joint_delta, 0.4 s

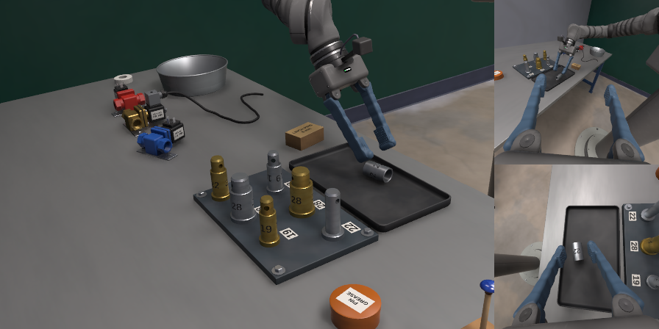R joints 48 62 -60 108 -109 67 -54, 514 -222 66, 20 55 -81, 94 -35 0, 46. L joints 13 37 -5 121 -98 90 -76, 412 108 243, 3 -97 -24, -100 -3 1, 124. Camera 1342 37 481, -75 -48 -45, -50 86 -8

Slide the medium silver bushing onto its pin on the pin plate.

R496491492492490497499493
